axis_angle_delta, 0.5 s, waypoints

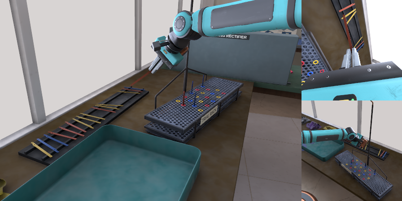R 818 -36 187, 64 6 -77, 75 18 64, 5. Base. Camera 189 600 438, 65 -65 -39, -70 -72 2

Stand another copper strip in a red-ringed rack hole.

position: -8.4 -8.6 6.0; rotation: -0.60 -0.42 0.69 39.3; gripper: 0.7
base: 0.0 0.1 0.0
